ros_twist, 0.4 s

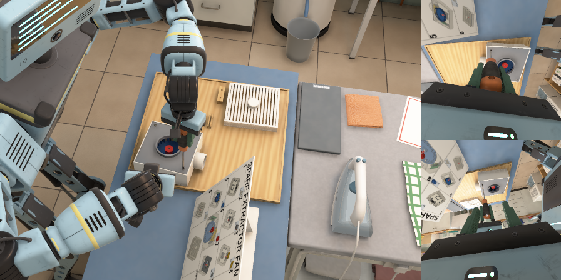R 444 -186 301, -8 67 -74, -99 -11 1, 50. L 469 1 224, 0 1 -100, -97 24 1, 33. Base. Camera 686 -894 1434, -9 60 -80, 98 21 4

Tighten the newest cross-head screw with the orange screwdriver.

right_twist: {linear: {x: 0.000, y: 0.000, z: 0.000}, angular: {x: 0.00, y: 0.00, z: 0.00}}
right_gripper: {position: 0.050}
left_twist: {linear: {x: 0.002, y: -0.001, z: 0.000}, angular: {x: -0.02, y: 0.01, z: -1.86}}
left_gripper: {position: 0.000}
cmd_vel: {linear: {x: 0.000, y: 0.000}, angular: {z: 0.000}}
